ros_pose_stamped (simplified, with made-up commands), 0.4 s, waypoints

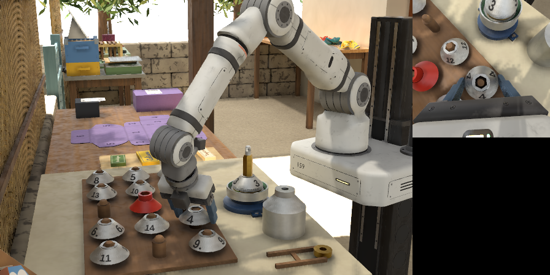R 576 49 29, -41 -28 -87, -57 82 0, 76. Camera 1128 961 511, -52 -81 -27, -84 54 -1
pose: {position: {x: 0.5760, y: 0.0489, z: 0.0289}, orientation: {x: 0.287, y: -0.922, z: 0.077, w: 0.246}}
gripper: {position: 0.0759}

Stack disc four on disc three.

pose: {position: {x: 0.4662, y: 0.0180, z: 0.1464}, orientation: {x: 0.317, y: -0.913, z: 0.085, w: 0.242}}
gripper: {position: 0.0659}
